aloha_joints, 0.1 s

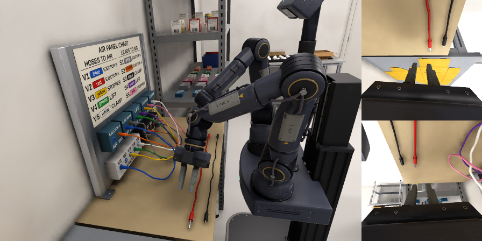R joints -68 33 -30 107 -37 85 134, 355 -127 978, 11 -70 -71, 99 16 0, 23. L joints -19 0 -13 123 -61 68 114, 353 358 964, 15 55 -82, -98 20 -5, 23. Torso joints 430. Base. Camera 212 873 1441, 24 -88 -42, -97 -23 -7
[-0.328, -0.001, -0.227, 2.153, -1.068, 1.186, 1.996, 0.21, -1.183, 0.568, -0.520, 1.873, -0.645, 1.486, 2.339, 0.21, 0.430, 0.000, 0.000, 0.000]

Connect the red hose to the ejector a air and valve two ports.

[-0.313, 0.048, -0.239, 2.166, -1.057, 1.214, 2.103, 0.21, -1.145, 0.610, -0.544, 1.916, -0.598, 1.441, 2.427, 0.21, 0.430, 0.000, 0.000, 0.000]
